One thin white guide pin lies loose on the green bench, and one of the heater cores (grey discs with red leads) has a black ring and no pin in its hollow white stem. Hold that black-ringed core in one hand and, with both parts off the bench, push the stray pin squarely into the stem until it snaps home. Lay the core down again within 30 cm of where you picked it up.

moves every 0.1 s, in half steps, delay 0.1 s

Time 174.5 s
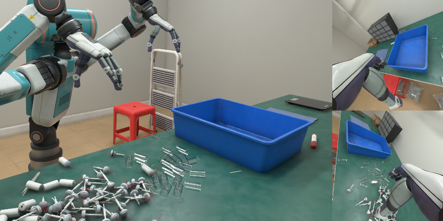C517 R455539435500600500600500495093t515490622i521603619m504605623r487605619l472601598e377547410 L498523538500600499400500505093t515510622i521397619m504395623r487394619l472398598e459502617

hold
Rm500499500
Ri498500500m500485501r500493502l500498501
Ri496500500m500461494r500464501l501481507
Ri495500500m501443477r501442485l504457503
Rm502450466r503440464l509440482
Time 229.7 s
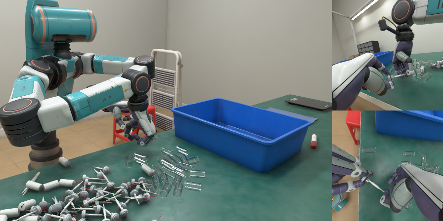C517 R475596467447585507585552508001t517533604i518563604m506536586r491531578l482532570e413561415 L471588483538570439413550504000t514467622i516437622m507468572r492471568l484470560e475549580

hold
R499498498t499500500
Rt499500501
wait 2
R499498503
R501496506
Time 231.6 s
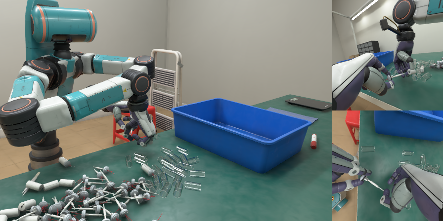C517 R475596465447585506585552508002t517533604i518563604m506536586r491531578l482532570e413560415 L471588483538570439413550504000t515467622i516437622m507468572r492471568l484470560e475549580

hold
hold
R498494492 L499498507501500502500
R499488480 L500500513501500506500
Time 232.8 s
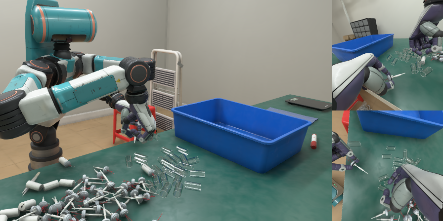C517 R476584447448585507585552507002t517533604i518563604m506536586r491531578l482532570e408555413 L475593481511582445401515503000t515467622i516437622m507468572r492471568l484470560e476551584

R502476472 L509508491503498519500
R500484482 L505504493502498513500
hold
R499496498
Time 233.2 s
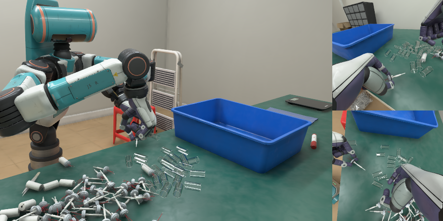C517 R476579440448585507585552508002t517533604i518563604m506536586r491531578l482532570e407553412 L477595479499584446400500501000t515467622i516437622m507468572r492471568l484470560e476553583

L500498500500500500500
hold
L500500500
L499510503
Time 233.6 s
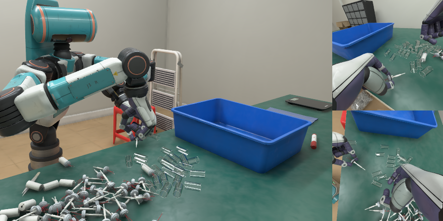C517 R476578440447585507585552507002t517533604i518563604m506536586r491531578l482532570e407553412 L477595478499585447400499501000t515467622i516437622m507468572r492471568l484470560e476553583

L499520503
L500522500
L500518500
L500510500
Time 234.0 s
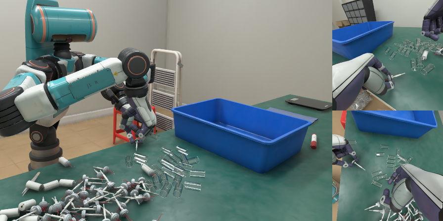C517 R476578440447585506585552507002t517533604i518563604m506536586r491531578l482532570e407553412 L477599479499585447400499501000t515467622i516437622m507468572r492471568l484470560e476555583

hold
hold
L498500501
hold
hold
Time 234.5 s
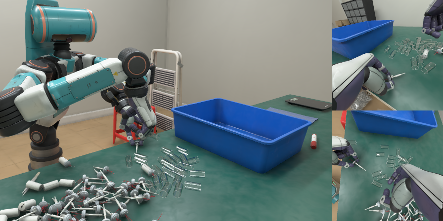C517 R476578440447585506585552507002t517533604i518563604m506536586r491531578l482532570e407553412 L477600478499585447400499501000t515467622i516437622m507468572r492471568l484470560e475556583

Lt500496499i500503500r500500499l500500501
Lt499500500i500501500r501500500l501500500
Lt500501500i500499500r500500499l501500500
Lt500501500r499500500l501500500
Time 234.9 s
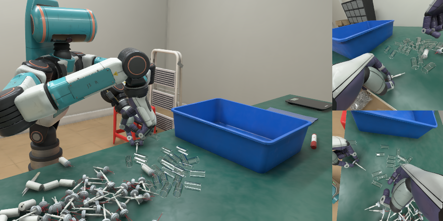C517 R476578440447585506585552507002t517533604i518563604m506536586r491531578l482532570e407553412 L477600479499585447400499501000t515467622i516436622m507468572r493471568l483470560e475556583

Lt500501500i500499500r499500500l500500501
Lt500502500i500499500
Lt500506500i500495501m500500501
Lt499511499i499492500m500498505r500500503l500500502
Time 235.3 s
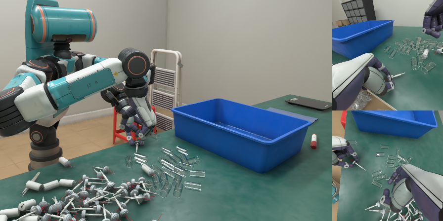C517 R476578440447585506585552507002t517533604i518563604m506536586r491531578l482532570e407553412 L477600479499585447400499501002t516468622i516435623m507468572r492471568l483470560e475556583

Lt499511499i499494500m500499506l499498506
Lm500500507r499499503
Lt500501500m499498508r499499503l500499504
Lt500497501r499499503l500499502
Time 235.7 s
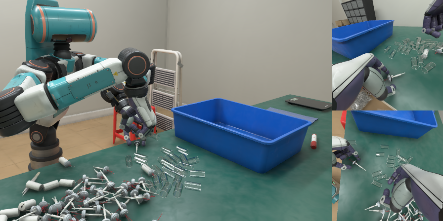C517 R476578440447585506585552507002t517533604i518563604m506536586r491531578l482532570e407553412 L477600479499585447400499501017t515480621i515428623m507467579r492471572l482469565e475556583

Lm500497505r500499503l500499502
Li500501500r500499503l500499502
R500500500 Lt500498500l500499502
Lr500499502l500499503
Lt500498500
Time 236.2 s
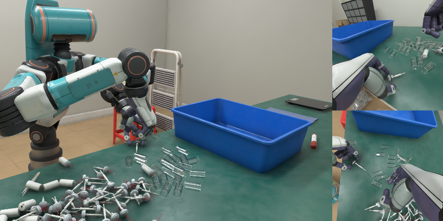C517 R476578440447585506585552507002t517533604i518563604m506536586r491531578l482532570e407553412 L477600479499585447400499501015t515477622i515429623m507464586r492469577l482468569e475556583

hold
L500494500
L500486500
L500472500t500500499e502478499
L500456500t500501500e502468499
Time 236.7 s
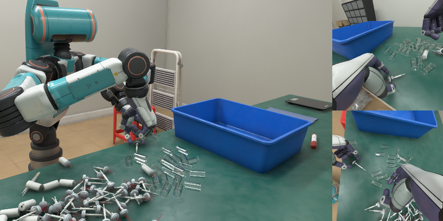C517 R476579440447585506585552507002t517533604i518563604m506536586r491531578l482532570e408553412 L477598479499585447400499501014t515475622i515429623m507464586r492469578l482467570e475556583

L497440499e502464499
L498428501e500460500
L498426501e499458498
L500434500e499460503
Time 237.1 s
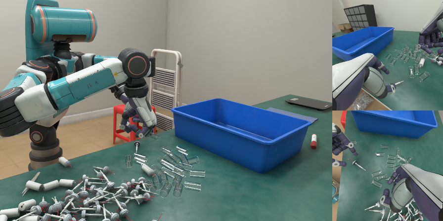C517 R476578440447585506585552507002t517533604i518563604m506536586r491531578l482532570e408553412 L477587479499585447400499501015t515476622i515429623m507464586r492469578l482467570e476548583

L500450500
L500464500
L498480501
hold
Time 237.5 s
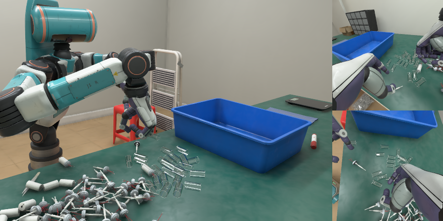C517 R476578440447585506585552507002t517533604i518563604m506536586r491531578l482532570e408553412 L477575479499585447400499501015t515476622i515429623m507464586r492469578l482467570e475541583

hold
L500500500
hold
hold
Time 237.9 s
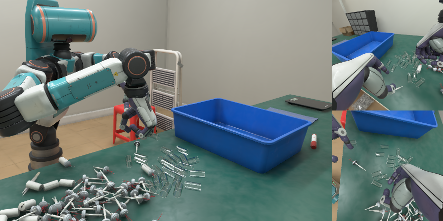C517 R476578440447585506585552507002t517533604i518563604m506536586r491531578l482532570e408553412 L477575479499585447400499501015t515476622i515429623m507464586r492469578l482467570e475541583

hold
hold
hold
hold
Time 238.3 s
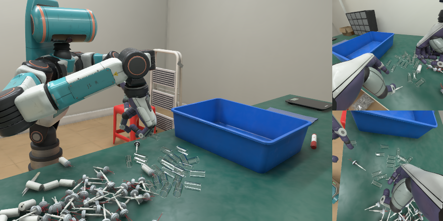C517 R476578440447585506585552507002t517533604i518563604m506536586r491531578l482532570e408553412 L477575479499585447400499501015t515476622i515429623m507464586r492469578l482467570e475541583

done
